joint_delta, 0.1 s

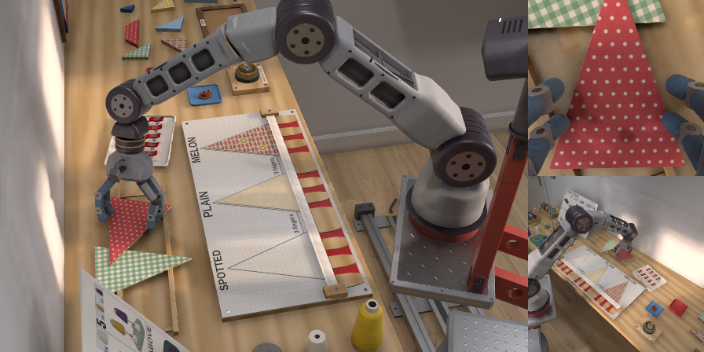R joints -11 45 78 23 55 -4, 956 212 35, 0 33 -94, 100 4 1, 86, tips 18 -51 147, 18 51 147, -18 51 146, -18 -53 147. Torso joints 345. Base. Camera 451 1183 1074, 16 -73 -66, -97 -22 1

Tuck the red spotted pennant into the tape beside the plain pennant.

R500501499501501500501t500500500i500500500m500500500r500501500 B500500500
